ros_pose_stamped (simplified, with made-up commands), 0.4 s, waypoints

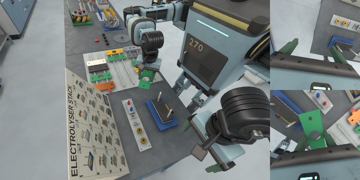R 414 -40 159, 0 1 -100, 73 -68 0, 55. L 475 336 226, 0 0 -100, -13 -99 0, 110. Base. Camera 713 333 619, -35 -54 -76, -88 48 6
right_pose: {position: {x: 0.4135, y: -0.0402, z: 0.1595}, orientation: {x: -0.916, y: -0.400, z: -0.003, w: 0.003}}
right_gripper: {position: 0.0552}
left_pose: {position: {x: 0.4745, y: 0.3357, z: 0.2262}, orientation: {x: -0.998, y: 0.065, z: 0.000, w: 0.002}}
left_gripper: {position: 0.1100}
base: {forward: 0.0000, left: 0.0000, turn_left: 0.000}

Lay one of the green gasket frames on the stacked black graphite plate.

right_pose: {position: {x: 0.3957, y: 0.0434, z: 0.1635}, orientation: {x: -0.804, y: -0.594, z: -0.004, w: 0.001}}
right_gripper: {position: 0.0525}
left_pose: {position: {x: 0.4744, y: 0.3357, z: 0.2266}, orientation: {x: -0.998, y: 0.065, z: 0.000, w: 0.001}}
base: {forward: 0.0000, left: -0.0002, turn_left: 0.000}
